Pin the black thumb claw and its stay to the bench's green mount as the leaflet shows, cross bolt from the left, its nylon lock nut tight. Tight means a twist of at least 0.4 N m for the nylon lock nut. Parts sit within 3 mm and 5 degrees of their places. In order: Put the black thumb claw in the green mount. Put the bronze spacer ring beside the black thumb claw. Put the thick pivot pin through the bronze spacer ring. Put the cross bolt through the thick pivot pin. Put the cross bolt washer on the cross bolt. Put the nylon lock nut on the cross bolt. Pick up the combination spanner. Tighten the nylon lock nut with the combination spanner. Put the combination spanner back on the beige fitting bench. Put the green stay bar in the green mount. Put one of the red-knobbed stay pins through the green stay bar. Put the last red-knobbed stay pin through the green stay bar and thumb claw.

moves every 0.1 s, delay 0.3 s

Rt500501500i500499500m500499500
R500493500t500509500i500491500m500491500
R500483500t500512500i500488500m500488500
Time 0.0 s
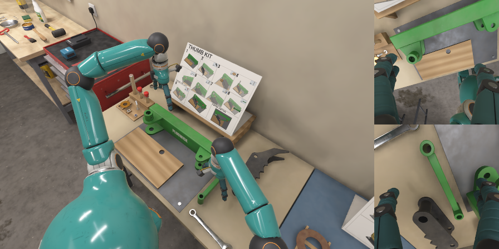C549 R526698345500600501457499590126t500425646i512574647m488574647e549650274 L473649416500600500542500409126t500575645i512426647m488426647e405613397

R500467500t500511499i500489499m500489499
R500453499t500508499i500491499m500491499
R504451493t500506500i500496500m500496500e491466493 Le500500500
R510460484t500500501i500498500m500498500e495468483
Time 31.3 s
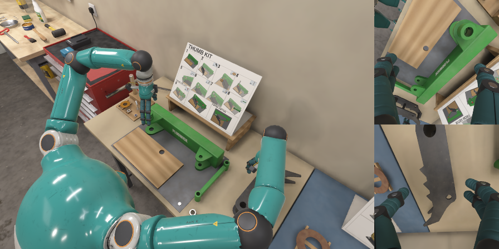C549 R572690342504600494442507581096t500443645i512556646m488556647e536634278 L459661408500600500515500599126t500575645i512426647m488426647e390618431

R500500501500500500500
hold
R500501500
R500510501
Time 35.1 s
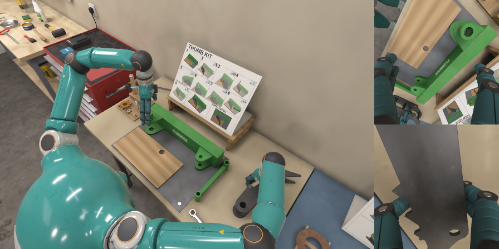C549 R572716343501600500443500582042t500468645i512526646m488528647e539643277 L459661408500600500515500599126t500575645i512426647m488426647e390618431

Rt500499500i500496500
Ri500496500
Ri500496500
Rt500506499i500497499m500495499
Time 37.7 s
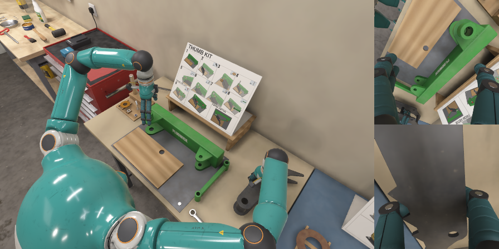C549 R573710343500600500443500582015t500482642i512511643m488518644e539641276 L460661408500600500515500599126t500575645i512426647m488426647e390618431

R498492500
hold
hold
R496487499499502499500
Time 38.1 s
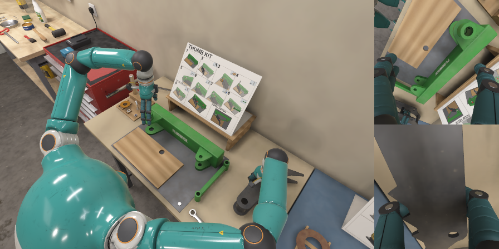C549 R572710343500600500443500582015t500482642i512511643m488518644e538641276 L459661408500600500515500599126t500575645i512426647m488426647e390618431

R494481497499504499500
R490473495500506499500
R487468493500509499500
R485468493500512499500
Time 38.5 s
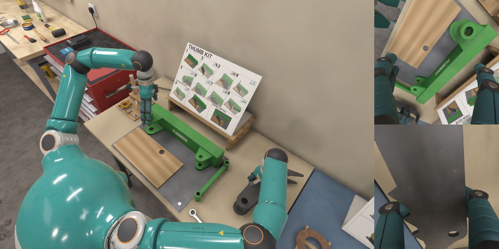C549 R572709342500600500445500583015t500482642i512511643m488518644e538640275 L460661408500600500515500599126t500575645i512426647m488426647e390618431

R483472494499514500500
R482478494499516500500
R481483493500517499500e495495488
R481486492500518499500e495495489
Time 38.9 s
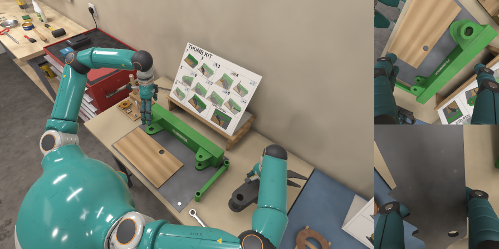C549 R567699339501600500458500591015t500482642i512511643m488518644e536638270 L459661408500600500515500599126t500575645i512426647m488426647e390618431

R480486493499519500500e495496489
R480486494499519500500e496498491
R480486494500519500500e496499490
R481486493499519500500e496499490
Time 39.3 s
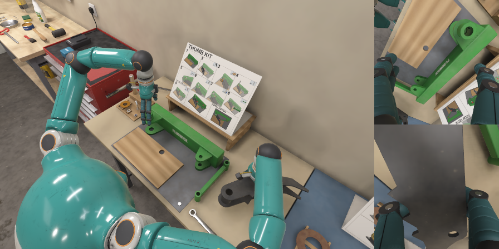C549 R559695336501600500484500599015t500482642i512511643m488518644e534637264 L459661408500600500515500599126t500575645i512426647m488426647e390618431

R481485493499519500500e496498491
R480487494499519500500e496498492
R478488495499519499500e497499493
R476489497499518500500e497498493
